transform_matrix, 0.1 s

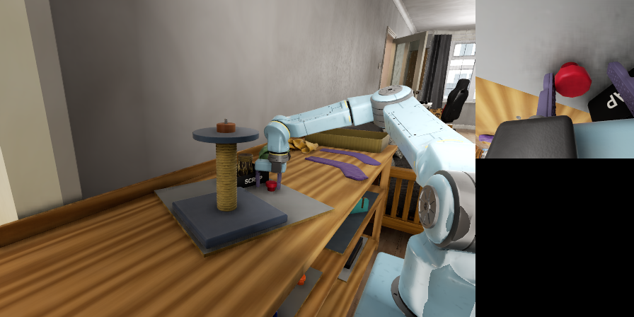R 534 -277 31, 0 0 -100, 93 36 0, 62. Camera 127 489 361, 58 -77 -26, -80 -60 0
matrix: -0.356 0.935 -0.001 0.534 0.935 0.356 0.002 -0.277 0.003 0.000 -1.000 0.031; gripper: 0.062

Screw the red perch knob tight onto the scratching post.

matrix: -0.356 0.935 0.000 0.535 0.935 0.356 0.000 -0.277 0.000 0.000 -1.000 0.028; gripper: 0.031
